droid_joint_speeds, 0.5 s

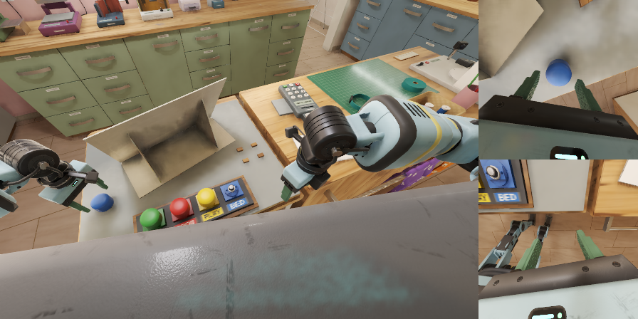R joints 81 52 -80 137 -102 94 57, 297 -195 165, 0 1 -100, 44 -90 -1, 70. L joints 57 67 -61 105 -109 82 -80, 408 398 73, 2 0 -100, -90 43 -2, 69. Torso joints 504. Base. Head -9 54. Camera 104 -11 599, 58 -9 -81, -16 -99 0

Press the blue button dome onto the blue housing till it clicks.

[0.00, 0.00, 0.00, 0.00, 0.00, 0.00, 0.00, 0.37, -0.07, -0.04, -0.04, -0.06, -0.07, -0.10, -0.01, 0.37, 0.000, 0.000, 0.000, 0.000, 0.00, 0.00]
